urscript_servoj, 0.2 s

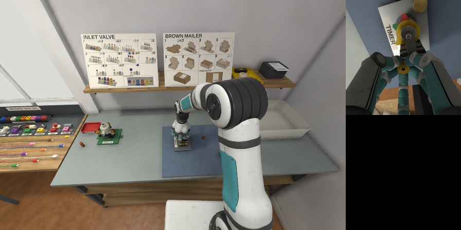R joints -17 29 108 1 43 169, 548 150 144, 0 0 -100, -89 -46 0, 17, tips 0 -17 147, 15 -6 146, 9 13 147, -9 13 147, -15 -5 147. Torso joints 758. Base. Camera 24 190 857, 71 1 -71, 2 -100 0
servoj([-0.2931, 0.5029, 1.8878, 0.0102, 0.7517, 2.9443])
rq_move(228)
set_thumb([0.000, -0.017, 0.147])
set_index([0.015, -0.006, 0.146])
set_middle([0.009, 0.013, 0.147])
set_ring([-0.009, 0.013, 0.147])
set_little([-0.015, -0.005, 0.147])
set_torso([0.758])
set_base([0.000, 0.000, 0.0000])

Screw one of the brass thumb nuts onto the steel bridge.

servoj([-0.2937, 0.4993, 1.8877, 0.0082, 0.7550, 2.9438])
rq_move(250)
set_thumb([0.000, -0.016, 0.147])
set_index([0.014, -0.006, 0.146])
set_middle([0.009, 0.012, 0.147])
set_ring([-0.009, 0.012, 0.147])
set_little([-0.014, -0.005, 0.147])
